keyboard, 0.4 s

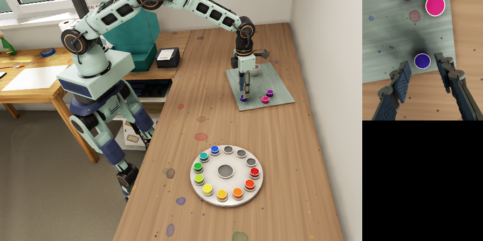R 166 679 890, 0 100 0, 12 0 -99, 45. Base. Camera 745, -11 67 73, 99 17 0

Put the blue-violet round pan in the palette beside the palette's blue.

> f17 x22
